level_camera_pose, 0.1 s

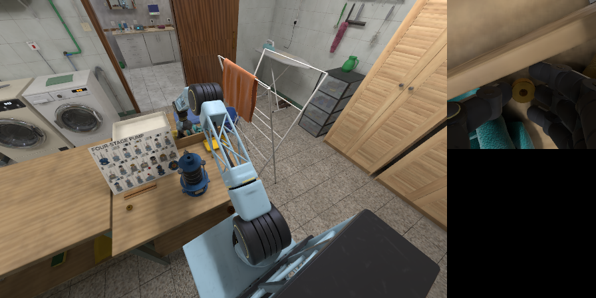R -286 806 861, 0 100 -6, -100 0 0, 24, tips 0 -23 176, 30 17 177, 0 25 179, -30 19 177. Base. Camera 1631, 0 73 68, 100 0 0
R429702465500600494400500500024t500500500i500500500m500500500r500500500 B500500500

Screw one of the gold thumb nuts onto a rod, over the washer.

R429702465501600493400501501009t500509497i500498499m500491498r500497499
